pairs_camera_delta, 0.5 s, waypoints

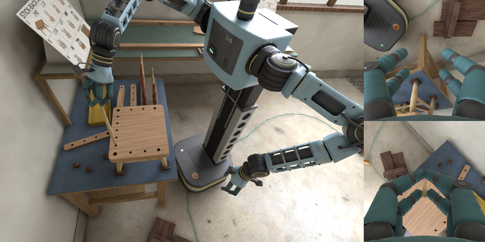R -298 -67 626, -33 85 41, -83 -47 30, 0, tips 19 -6 130, 19 7 130, -19 11 132, -19 -11 132. L 210 281 818, -28 55 79, -33 71 -62, 50, tips 19 33 131, 19 -33 131, -19 -33 131, -19 33 131. Base. Camera 1595, 9 -63 -77

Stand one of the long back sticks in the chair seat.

R: position x=-3 y=+13 z=+13 rotation rx=+0.0 ry=+0.3 rz=+1.4 thumb thumb_x=+0 thumb_y=+3 thumb_z=-1 index index_x=+0 index_y=-4 index_z=-2 middle middle_x=+0 middle_y=-8 middle_z=-3 ring ring_x=+0 ring_y=+7 ring_z=-3 | L: position x=+0 y=+0 z=+0 grip=-1 thumb thumb_x=+0 thumb_y=+0 thumb_z=+0 index index_x=+0 index_y=+0 index_z=+0 middle middle_x=+0 middle_y=+0 middle_z=+0 ring ring_x=+0 ring_y=+0 ring_z=+0 | base forward=+0 left=+0 turn_left=+0.0
